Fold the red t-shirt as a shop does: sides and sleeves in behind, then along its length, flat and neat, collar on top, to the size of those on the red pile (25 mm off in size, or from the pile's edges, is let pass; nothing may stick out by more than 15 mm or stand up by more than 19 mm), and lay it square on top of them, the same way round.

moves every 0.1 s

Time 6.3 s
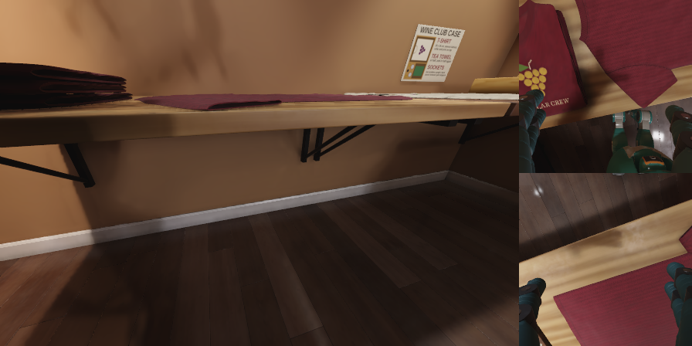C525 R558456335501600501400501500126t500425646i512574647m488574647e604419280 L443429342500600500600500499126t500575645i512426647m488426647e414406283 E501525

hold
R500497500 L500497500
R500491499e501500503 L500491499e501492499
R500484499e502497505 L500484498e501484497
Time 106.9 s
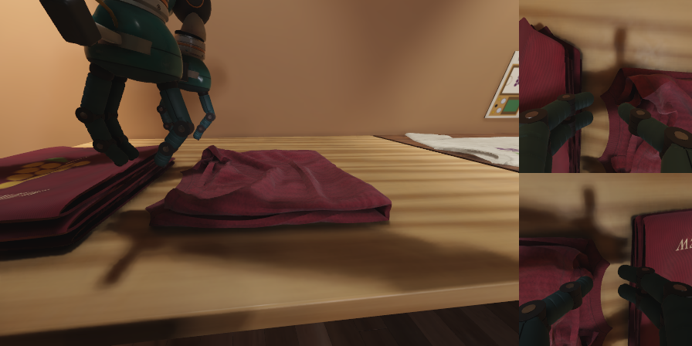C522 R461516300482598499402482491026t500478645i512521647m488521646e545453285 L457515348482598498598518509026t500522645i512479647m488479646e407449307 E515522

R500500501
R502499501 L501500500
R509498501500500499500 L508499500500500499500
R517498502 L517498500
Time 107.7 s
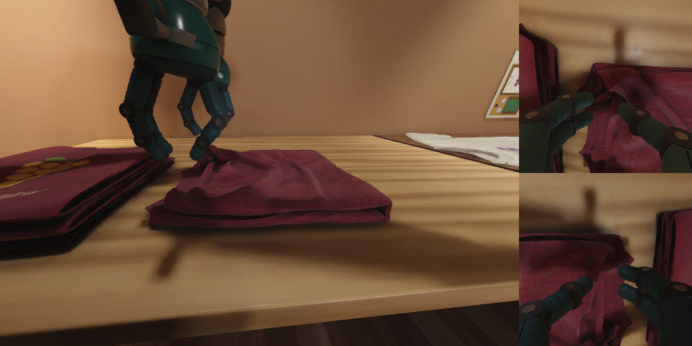C522 R474514302486599499401486491026t500478645i512521647m488521646e556451286 L470514348486599499599514508026t500522645i512479647m488479646e415450311 E515522

R535497504500500497500 L536498500500500497500
R537499505500500497500 L538499500500500497500
R539500505500500497500 L540499500500500497500
R540499505500500497500 L541499499500500497500
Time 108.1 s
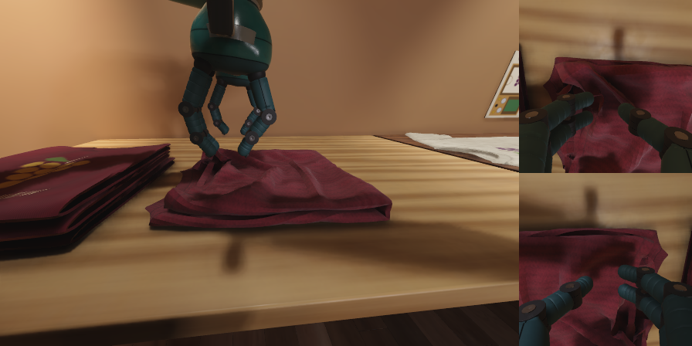C522 R490513305490599499401490491026t500478645i512521647m488521646e569449284 L487513348490600499599510508026t500522645i512479647m488479646e427451314 E515522

R541500505500500497500 L541501499e533499504
R540502505 L540502500501500498500
R539504505500500498500 L540503500501500498500
R538505505500500498500 L538505499500500498500
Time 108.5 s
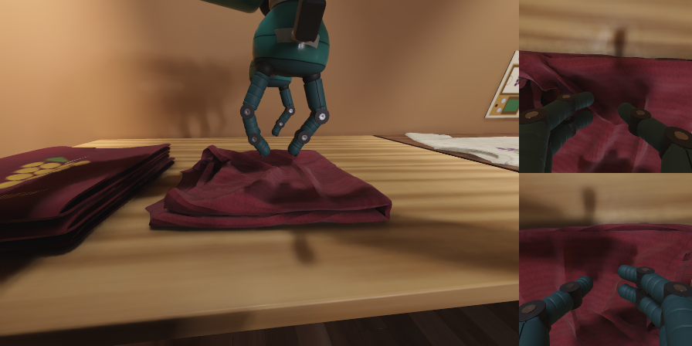C522 R508514307493600500401493491026t500478645i512521647m488521646e582449281 L505514348493600500599507508026t500522645i512479647m488479646e442452316 E515522

R536505505500500498500 L536505499500500498500
R534505505 L534505500
R531505504500500498500 L531506500500500498500
R528506504 L528506499
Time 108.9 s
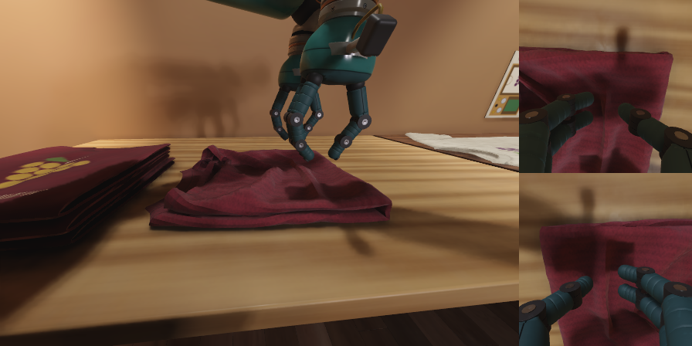C522 R523516309495600500400495491026t500478645i512521647m488521646e593450276 L520516348495600499600505508026t500522645i512479647m488479646e456455315 E515522

R524506503 L523506499
R520505503500500499500 L520504500501500499500
R511502502 L512502500
hold
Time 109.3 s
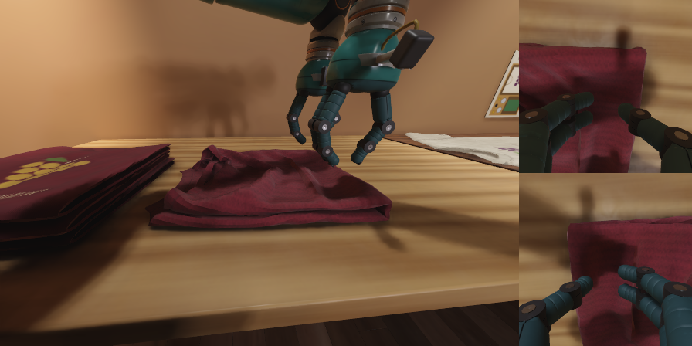C522 R531518310496600500400496491026t500478645i512521647m488521646e598452273 L528518348496600500600504508026t500522645i512479647m488479646e464457313 E515522

hold
hold
R500506500 L499506500
R499512500500500499500 L499512500500500499500
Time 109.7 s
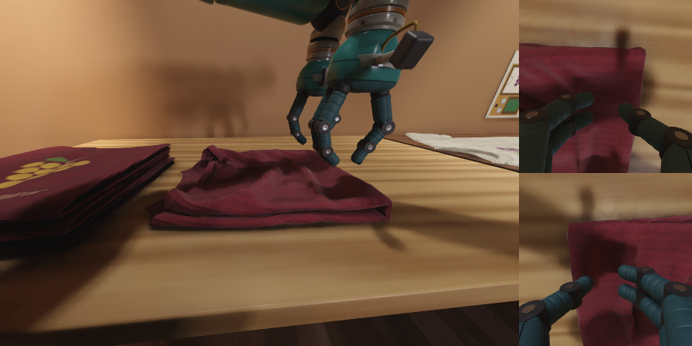C522 R531519311496600500400496491026t500478645i512521647m488521646e598452274 L528519348497600500600503508026t500522645i512479647m488479646e464457314 E515522

R498516499 L498516500
R496516500500500499500 L496516500500500499500
R494516500500500498500 L494516499500500498500
R492515499 L492515500
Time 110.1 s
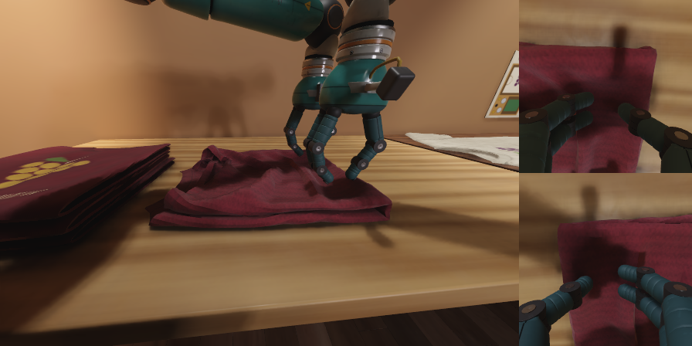C522 R530526310499600500400499491026t500478645i512521647m488521646e596455276 L527526348499600500600501508026t500522645i512479647m488479646e461460315 E515522

R491512499501500499500 L490512500500500499500
R490509499501500499500 L491508499500500499500
R490504499 L491505499
R491501500 L491502499
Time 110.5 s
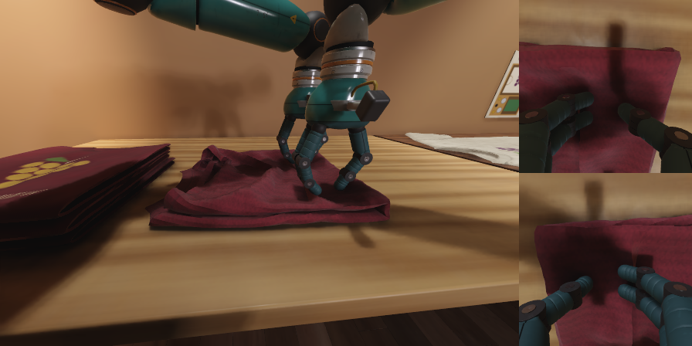C522 R526530310500600500400500491026t500478645i512521647m488521646e592458278 L523530348500600500600500508026t500522645i512479647m488479646e456462316 E515522

R490500500 L490500500
R489500499e491497504 L489500500
R488500499 L488500500
R488500499 L487500499
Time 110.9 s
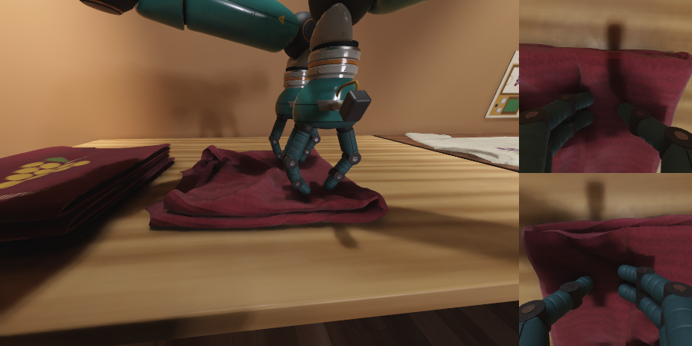C522 R521530310500600500400500491026t500478645i512521647m488521646e588457279 L518530347500600500600500508026t500522645i512479647m488479646e451462316 E515522

R487500499 L487500499
R486500498 L486500500
R485500498 L485500500
R484500499 L484500499
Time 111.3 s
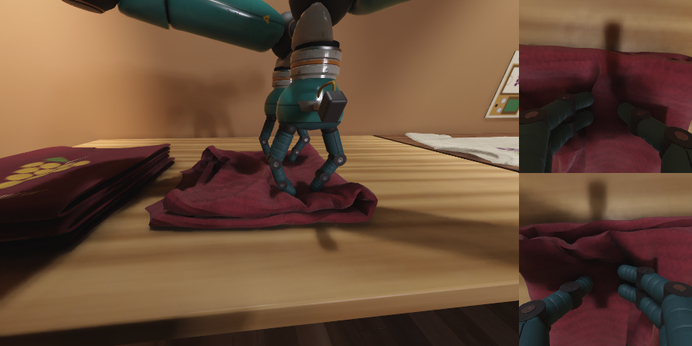C522 R515530309500600500400500491026t500478645i512521647m488521646e584457281 L512530347500600500600500508026t500522645i512479647m488479646e445461317 E515522

R483500499 L483500500
R483500498 L483500500
R482500497 L483500500
R482500497 L482500500
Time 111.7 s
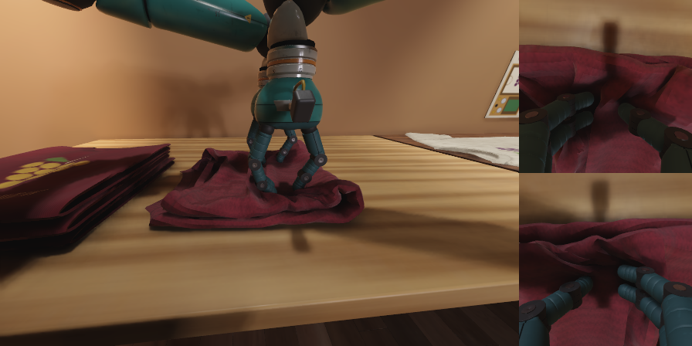C522 R508530308500600500400500491026t500478645i512521647m488521646e577458284 L504530347500600500600500508026t500522646i512479647m488479646e437461317 E515522

R481500497 L481500500
R481500497 L481500500
R481500497m500500501 L480500501
R480500497 L480500501
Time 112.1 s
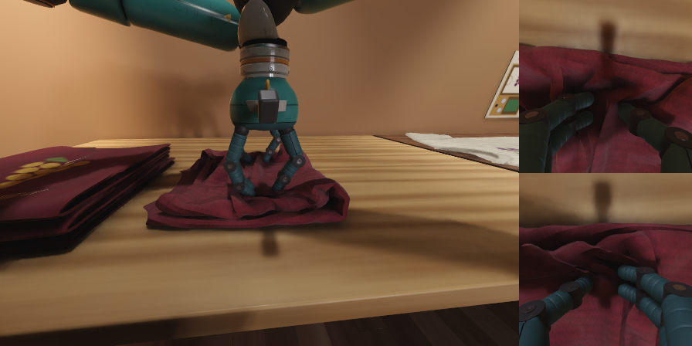C522 R499530307500600500400500491026t500478645i512521647m488521646e570458285 L496530347500600500600500508026t500522646i512479647m488479646e429460316 E515522

R479500497 L480499501e482494496
R479500497 L479500501
R479500496500500501500 L478500501
R477500496 L477500501500500501500
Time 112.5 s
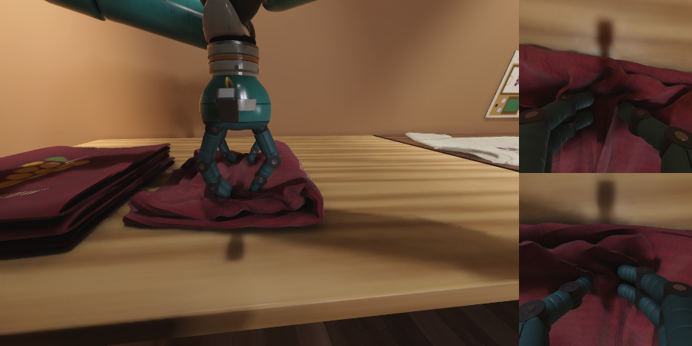C522 R490530305500600500400500491026t500478645i512521647m488521647e562459286 L487530347500600500600500509026t500522646i512479647m488479646e422458314 E515522

R477500495500500501500 L477500502
R477500495 L476500502500500501500
R477500495500500501500m500501500 L476500501500500501500i500499500
R478500495 L477501501
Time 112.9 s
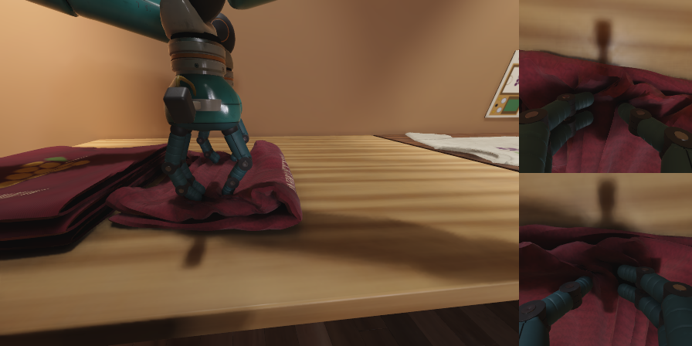C522 R480530303499600500400499491026t500478645i512521647m488521647e553459287 L476530348499600500600501508026t500522646i512479647m488479646e414457311 E515522

R479501495500500501500 L479501502500500501500
R480501495t500500501 L480500502
R481500496500500501500 L481500502500500501500
R482500496 L482500502
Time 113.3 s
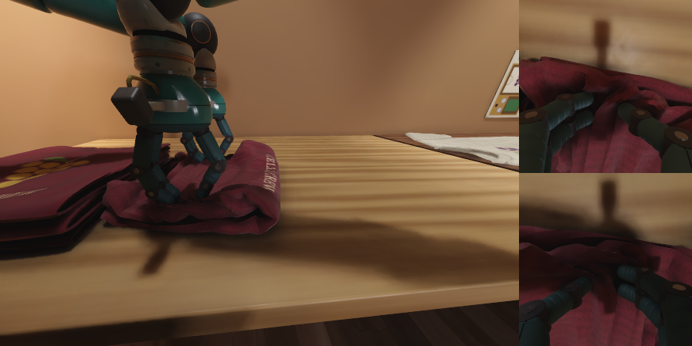C522 R471530301498600500400498491027t500477646i512521647m488521647e545460286 L467530348498600500600502508026t500522646i512479646m488479646e408457309 E515522

R485500496500500501500t500501500 L484500502
R487500496500500501500 L486500502500500501500
R489500497500500503500 L489500502500500503500
R490499497500500505500i500501500 L490499502499500505500
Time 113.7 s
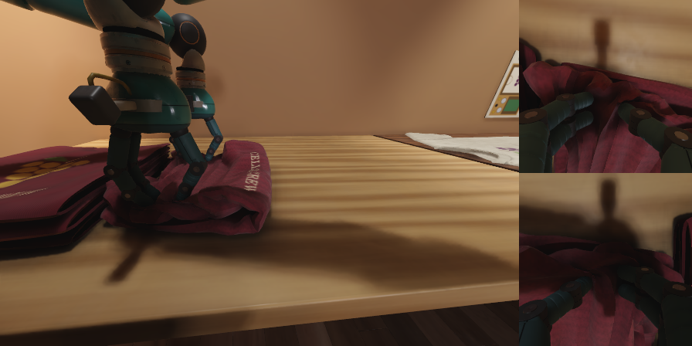C522 R465530299495600500400495492027t500477646i512521647m488521647e541461286 L461530349496600500600504508026t500522646i512479646m488479646e404457307 E515522

R492497498499500506500 L492497502499500506500
R493496498499500506500t500502499 L493495502500500506500
R496495499500500504500 L496495501500500505500
R498494499500500503500 L498494500
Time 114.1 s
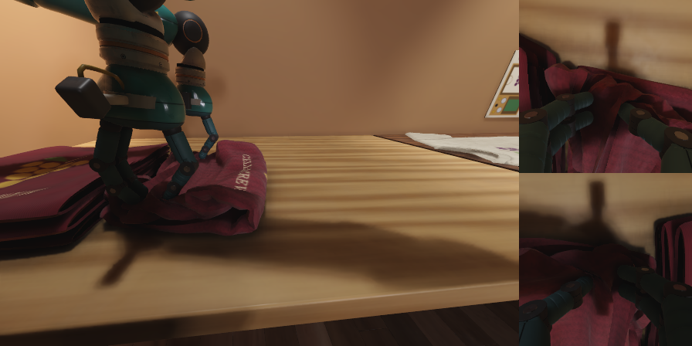C522 R462528299488599499401488492026t500478646i512521646m488521647e543461286 L458528350488599499599512508026t500522646i512479646m488479646e406456308 E515522

R500491500 L500492500
R501490501 L500489500500500501500e501491499
R501488501 L501488499
R501487501t500499500 L501488499
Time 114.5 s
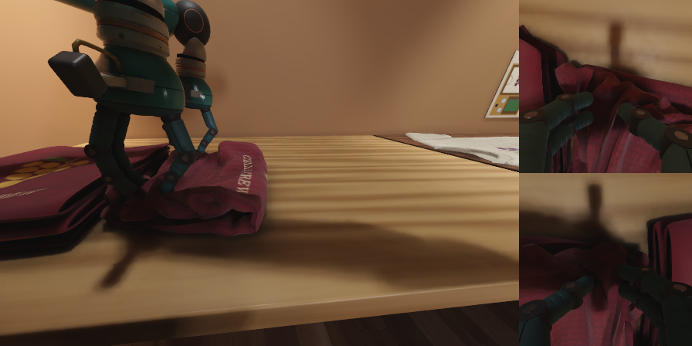C522 R462524299486599499401486492026t500479645i512521647m488521647e544459286 L458524349486599499599514508026t500522646i512479646m488479646e407453308 E515522

R501487501 L502488499
R501489501 L502488500
R501494501 L502493500
hold
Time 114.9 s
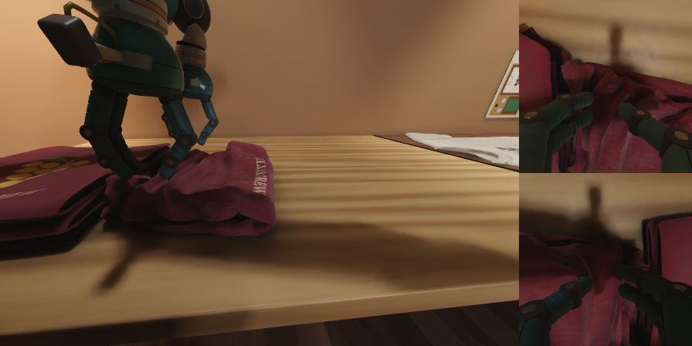C522 R463519299487599499401486492027t500478645i512521647m488521647e545457286 L459519349486599499599514508026t500522646i512479646m488479646e407451307 E515522

hold
hold
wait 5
R500493500 L500493500500500499500
R501485500500500499500 L500486500
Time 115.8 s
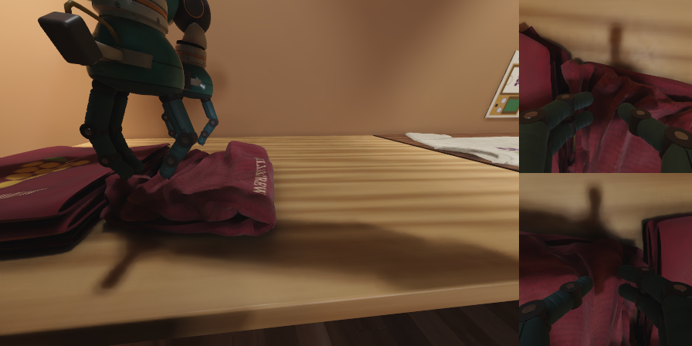C522 R463518299486599499401486492027t500478645i512521647m488521647e545456286 L459518349487599499599513508026t500522646i512479646m488479646e407451307 E515522

R502481499500500498500 L502481500500500498500
R504481499500500498500 L503480500500500498500
R505480499500500498500 L505480499501500498500
R507481499500500497500 L507482499501499497500
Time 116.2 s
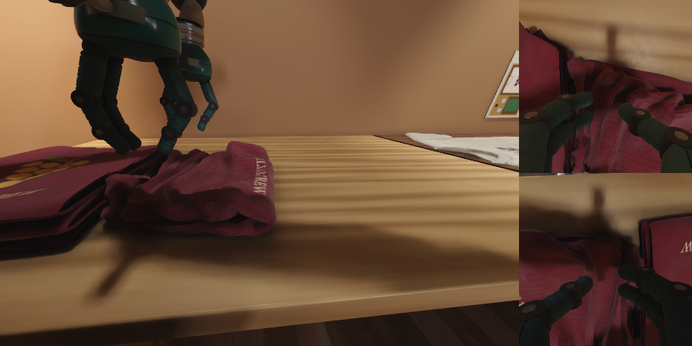C522 R465510299489599499401489492027t500478645i512521647m488521647e545451285 L460510349490599499599510508026t500522646i512479646m488479646e406448306 E515522

R509485498500500497500 L509485499500500497500
R512488498500500497500 L512487500500500497500
R516490498500500497500 L516489499500500497500
R519490498500500497500 L519491499500500497500
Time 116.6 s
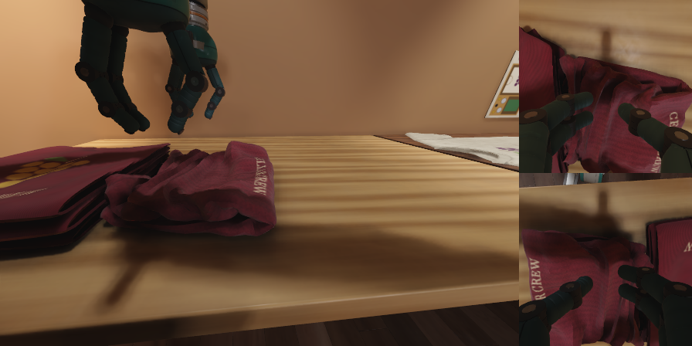C522 R470504298494600500401494492027t500478645i512521647m488521647e548447285 L466504349494600500599506509026t500522646i512479646m488479646e408446307 E515522

R522491498500500497500 L522492498500500498500
R523493498500500497500 L524493498500500498500
R524496498500500498500 L524495498500500497500
R523497498500500498500 L523497498
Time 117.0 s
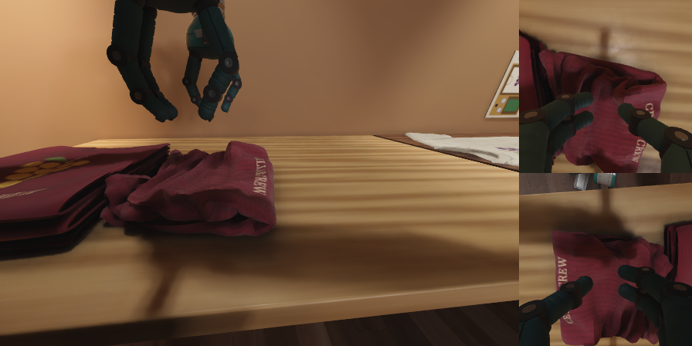C522 R480501297498600500400498492027t500478645i512521647m488521647e555444284 L476501348498600500600502509026t500522646i512479646m488479646e414446309 E515522

R521498498500500498500 L521499498500500498500e514496504
R517499498500500498500 L518499499
R510500499 L510499500
L503501500500500499500
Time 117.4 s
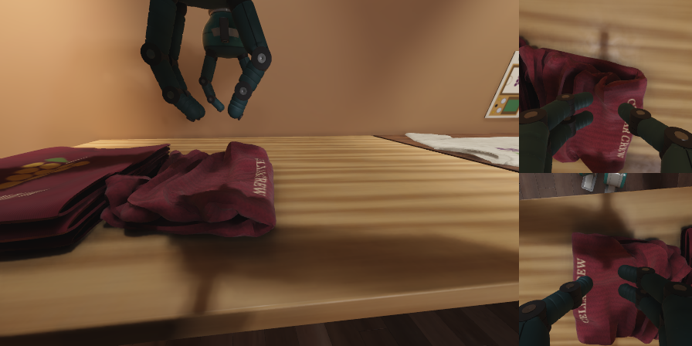C522 R487501296500600500400500492027t500478645i512521647m488521647e561443284 L483501348500600500600500509026t500522646i512479646m488479646e419445311 E515522

hold
hold
R498505499t500496500i500504500m500504500 L499504498t500504500i500496500m500495500
R497510498t500487500i500513500m500513500 L499509496t500513500i500487500m500487500
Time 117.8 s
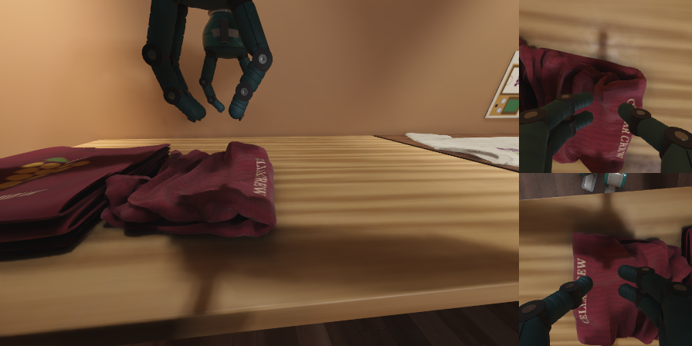C522 R487501296500600500400500492028t500477645i512522647m488522647e561444284 L483501347501600500600500509027t500523646i512478646m488479646e418445311 E515522

R495513497t500486500i500514500m500514500 L498513496500500501500t500514500i500486500m500486500
R494515496500500501500 L497514495
R495517497e496498500 L498516495
R496518497i500502500e495489498 L498518495
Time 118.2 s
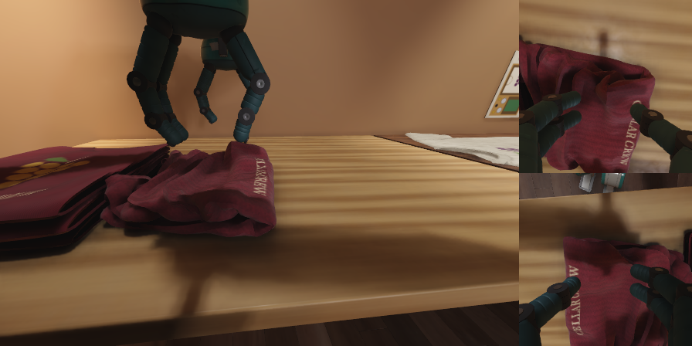C522 R485508295499600500400499492054t500464645i512535647m488535647e560445284 L482507345500600500600500509054t500536646i512465647m488465646e417448311 E515522

R496519497500500501500e494488497 L498519495500500501500
R496520498e494492498 L498519497
R498522499e495496499 L499522498
R500522499e494499500 L500521498
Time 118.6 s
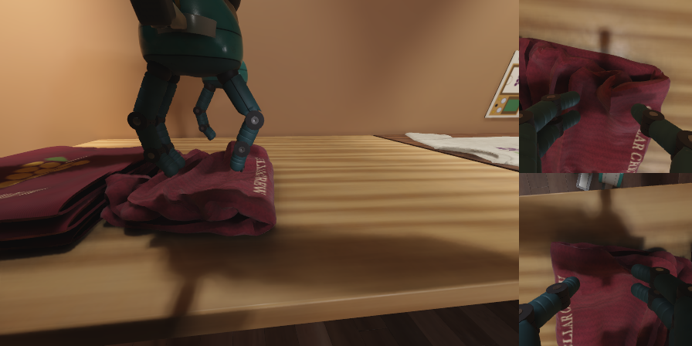C522 R484517294499600500400499492055t500463645i512536647m488536647e557441284 L481516344499600500600501509055t500536646i512464647m488465646e416451311 E515522

R500520500e495500500 L500519499
R500520500e495500500 L500519499
R500518500e494500500 L500518499
R499516500e493500500 L501516500
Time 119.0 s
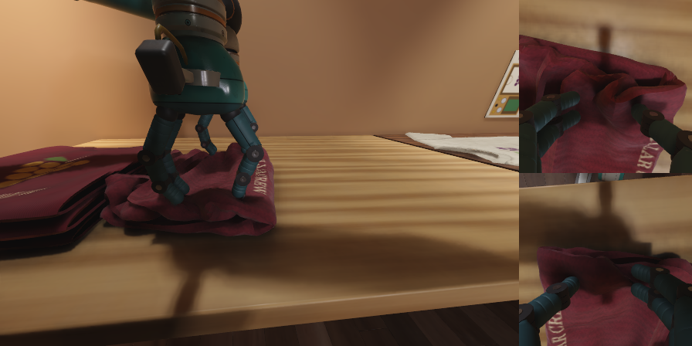C522 R484525294499600500400499492055t500463645i512536647m488536647e554441284 L481524343499600500600501509055t500536646i512464647m488465646e416454312 E515522

R500514499e494500500 L500514499
R501511500e497500500 L500511500
R500507500 L500506500
hold
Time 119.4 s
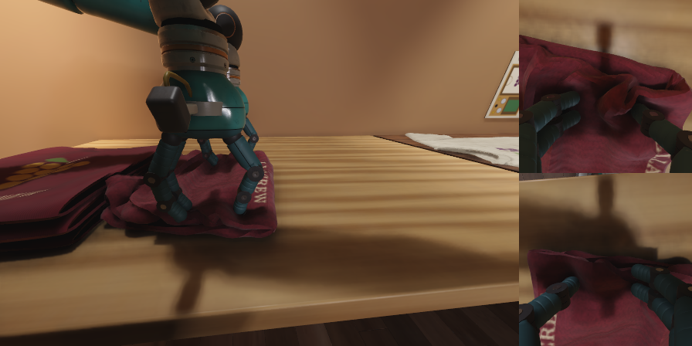C522 R484531294499600500400499492055t500463645i512536647m488536647e552442284 L481530343499600500600501508055t500537646i512464647m488465646e416457312 E515522

R500500500 L500500500
Rm500500499
hold
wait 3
R500496500 L500495500t500501500
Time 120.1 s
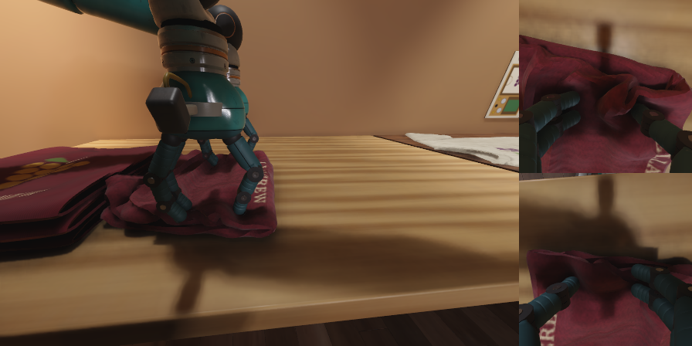C522 R484531294499600500400498492055t500463645i512536647m488536646e553442284 L481529343499600500600501509055t500537646i512464647m488465646e416457312 E515522

R500492500 L501490500
R501491501 L504489500
R504493501 L507492500
R505498501 L509498500
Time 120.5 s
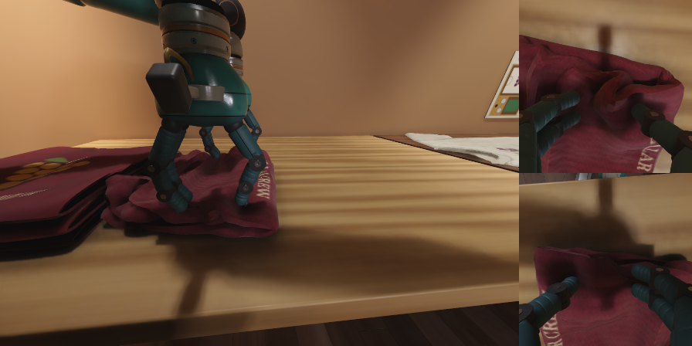C522 R485527294498600500400498492055t500463645i512536647m488536646e554440283 L483525343499600500600501509056t500537646i512464647m488465646e417455312 E515522

R505504501 L508503499
R503508500 L505509499
R502508500 L502511500
R500507500 L501510500
